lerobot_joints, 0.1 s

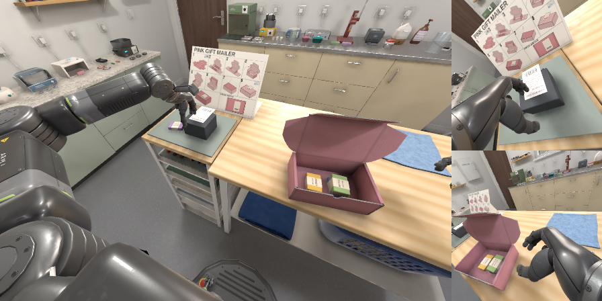R joints 68 71 -58 72 135 -65 -4, 521 -379 1011, -13 78 -61, 99 17 0, 42, tips 15 18 124, 24 75 126, 6 75 125, -10 40 66, -21 39 60. L joints 92 72 -85 101 65 -67 45, 529 405 969, 0 0 -100, -98 -20 0, 72, tips 15 -4 125, 24 -91 126, 6 -90 125, -10 -40 66, -22 -39 60. Torso joints 265. Base. Head 24 44. Camera 98 33 1354, 61 29 -74, 41 -91 -3
{"right_j1.pos": 67.7, "right_j2.pos": 70.9, "right_j3.pos": -57.7, "right_j4.pos": 71.6, "right_j5.pos": 134.6, "right_j6.pos": -65.2, "right_j7.pos": -4.1, "right_grip.pos": 44, "right_thumb_x.pos": 14.9, "right_thumb_y.pos": 18.5, "right_thumb_z.pos": 124.2, "right_index_x.pos": 23.7, "right_index_y.pos": 75.3, "right_index_z.pos": 125.5, "right_middle_x.pos": 6.5, "right_middle_y.pos": 75.3, "right_middle_z.pos": 125.3, "right_ring_x.pos": -9.6, "right_ring_y.pos": 40.2, "right_ring_z.pos": 66.4, "right_little_x.pos": -20.9, "right_little_y.pos": 39.2, "right_little_z.pos": 59.6, "left_j1.pos": 92.5, "left_j2.pos": 71.7, "left_j3.pos": -84.7, "left_j4.pos": 100.6, "left_j5.pos": 65.5, "left_j6.pos": -66.6, "left_j7.pos": 44.6, "left_grip.pos": 75, "left_thumb_x.pos": 15.1, "left_thumb_y.pos": -3.7, "left_thumb_z.pos": 124.5, "left_index_x.pos": 23.6, "left_index_y.pos": -90.6, "left_index_z.pos": 125.7, "left_middle_x.pos": 6.2, "left_middle_y.pos": -90.5, "left_middle_z.pos": 125.2, "left_ring_x.pos": -9.6, "left_ring_y.pos": -39.7, "left_ring_z.pos": 65.8, "left_little_x.pos": -21.5, "left_little_y.pos": -38.9, "left_little_z.pos": 60.0, "t1.pos": 265.3, "forward.pos": 0.0, "left.pos": 0.0, "turn_left.pos": 0.0, "pan.pos": 24.1, "tilt.pos": 44.0}

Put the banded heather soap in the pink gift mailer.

{"right_j1.pos": 67.3, "right_j2.pos": 70.7, "right_j3.pos": -57.8, "right_j4.pos": 71.3, "right_j5.pos": 134.7, "right_j6.pos": -65.0, "right_j7.pos": -4.5, "right_grip.pos": 44, "right_thumb_x.pos": 15.1, "right_thumb_y.pos": 18.5, "right_thumb_z.pos": 124.3, "right_index_x.pos": 23.7, "right_index_y.pos": 75.5, "right_index_z.pos": 125.6, "right_middle_x.pos": 6.4, "right_middle_y.pos": 76.0, "right_middle_z.pos": 125.5, "right_ring_x.pos": -9.7, "right_ring_y.pos": 40.3, "right_ring_z.pos": 66.7, "right_little_x.pos": -21.4, "right_little_y.pos": 39.8, "right_little_z.pos": 59.2, "left_j1.pos": 90.7, "left_j2.pos": 72.5, "left_j3.pos": -83.2, "left_j4.pos": 89.8, "left_j5.pos": 69.9, "left_j6.pos": -62.4, "left_j7.pos": 33.5, "left_grip.pos": 75, "left_thumb_x.pos": 15.2, "left_thumb_y.pos": -3.1, "left_thumb_z.pos": 124.5, "left_index_x.pos": 23.5, "left_index_y.pos": -91.0, "left_index_z.pos": 125.7, "left_middle_x.pos": 6.1, "left_middle_y.pos": -90.7, "left_middle_z.pos": 125.2, "left_ring_x.pos": -9.6, "left_ring_y.pos": -40.1, "left_ring_z.pos": 65.2, "left_little_x.pos": -21.3, "left_little_y.pos": -38.9, "left_little_z.pos": 60.1, "t1.pos": 268.3, "forward.pos": 0.1, "left.pos": 0.1, "turn_left.pos": 0.0, "pan.pos": 24.1, "tilt.pos": 44.0}
